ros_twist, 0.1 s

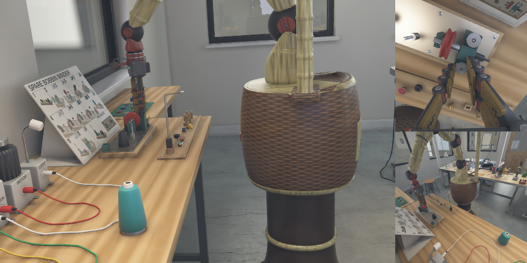R 578 -2 108, 0 -1 -100, 55 -84 1, 22. Base. Camera -76 1525 471, 27 -92 -28, -96 -26 -7

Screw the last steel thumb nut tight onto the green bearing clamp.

twist: {linear: {x: 0.000, y: 0.000, z: 0.000}, angular: {x: 0.02, y: 0.00, z: -1.03}}
gripper: {position: 0.032}
cmd_vel: {linear: {x: 0.000, y: 0.000}, angular: {z: 0.00}}
